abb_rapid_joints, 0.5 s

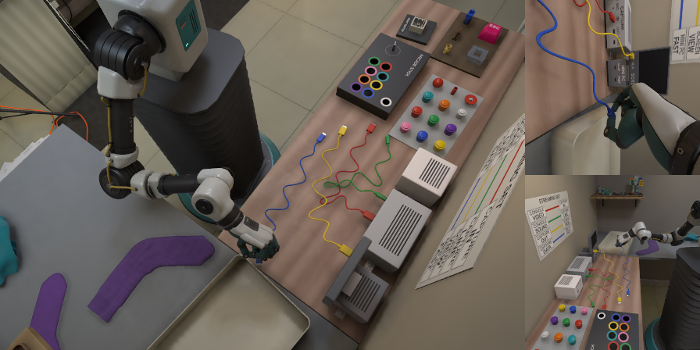R joints -2 40 120 11 -64 -16, 468 -428 97, 26 -58 -77, 91 41 0, 4, tips 18 33 107, 19 59 108, 7 45 63, -10 43 56, -22 42 51. Torso joints 309. Base. Camera 627 -548 1012, -26 34 -91, 89 44 -9
MoveAbsJ [-1.9,39.6,119.9,11.5,-64.5,-16.2], vmax, fine, tool0;
g_MoveTo 4.5;
Set_thumb [17.9,32.7,106.5];
Set_index [18.8,59.2,108.3];
Set_middle [6.8,45.1,62.8];
Set_ring [-10.1,43.3,55.7];
Set_little [-21.7,41.7,50.9];
Set_torso [308.6];
Set_base [0.0,0.0,0.0];

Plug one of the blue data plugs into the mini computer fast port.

MoveAbsJ [3.3,43.3,114.3,31.7,-57.0,-36.2], vmax, fine, tool0;
g_MoveTo 0.0;
Set_thumb [18.1,40.7,102.5];
Set_index [20.3,48.2,101.8];
Set_middle [6.8,44.6,63.2];
Set_ring [-10.2,43.6,55.5];
Set_little [-21.0,40.8,51.6];
